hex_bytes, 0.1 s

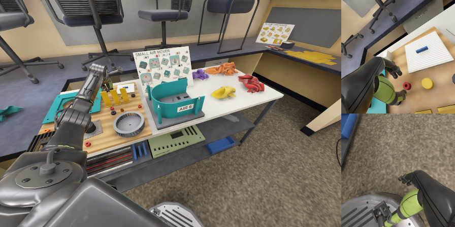R 288 926 -85, -56 69 45, 82 53 21, 96, tips 15 -12 123, 21 106 124, 4 106 125, -13 107 122, -28 104 102. L -397 445 665, -1 100 1, 52 1 -86, 37, tips 15 -21 124, 24 -73 125, 7 -73 125, -10 -40 66, -21 -39 59. Base. Head 25 44. Camera 1274, 0 70 72, 100 0 0

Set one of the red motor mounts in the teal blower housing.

8008008008008008000008008008008008008008008008008008008008008008008028038727FA80E8009DE800800800800800800800800800800800800800800800800800800800800
